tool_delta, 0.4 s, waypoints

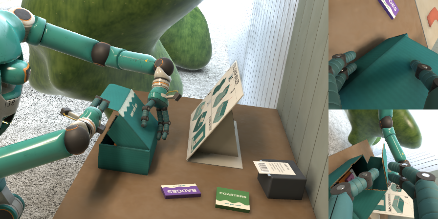R -139 522 1256, 13 4 99, 29 -96 0, 15, tips 0 -16 145, 12 16 146, -12 17 146. L 28 623 1372, -7 72 -69, -56 -60 -57, 95, tips 0 57 145, 12 -55 147, -12 -55 147. Base. Camera 728, 4 37 93, 99 -10 0

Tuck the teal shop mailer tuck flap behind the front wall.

R517522484536463516485t500507499i500492499m500492499 L499500501502499503499t500499500i500500500m500500500 B500500500
